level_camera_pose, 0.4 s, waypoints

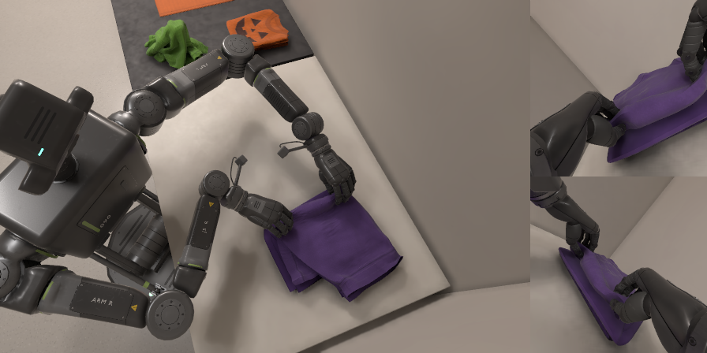R 64 828 245, 49 85 -21, 78 -53 -33, 3, tips 20 43 122, 23 62 126, 4 60 125, -13 57 122, -28 57 109. L 218 828 320, 27 85 -45, -44 53 73, 3, tips 17 -43 122, 21 -62 126, 4 -60 126, -13 -57 122, -28 -58 109. Base. Camera 1682, 1 91 42, 100 -2 0
R516707311549585479578447467003t500500500i500500500m500500500r500500500l500500500 L555707330527585455456553573003t500500500i500500500m500500500r500500500l500500500 B500500500

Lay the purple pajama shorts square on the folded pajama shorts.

R514706312543588482581453466027t493477502i497506499m499508500r500511500l501512500 L554706332524588459454547575028t498522503i501493500m500491500r500489499l501488500
